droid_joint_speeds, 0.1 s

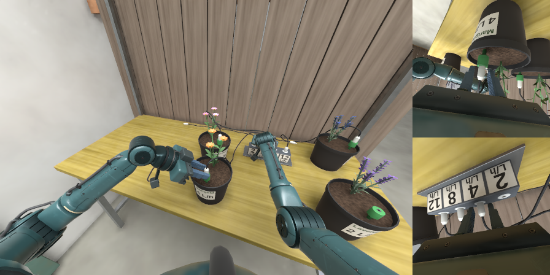R joints 46 -4 -1 56 -29 -58 34, 728 -256 85, 69 -33 -64, 44 90 0, 30. L joints 37 38 -38 123 68 -69 -11, 429 43 186, 29 -71 -64, 93 36 3, 30. Torso joints 401. Base. Camera 117 8 546, 82 7 -57, 9 -100 0

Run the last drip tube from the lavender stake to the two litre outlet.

[-0.17, -0.06, -0.07, 0.50, 0.02, -0.36, -0.25, 0.73, -0.02, 0.35, 0.19, 0.09, 0.34, -0.15, -0.03, 0.73, 0.001, 0.000, 0.000, 0.00]
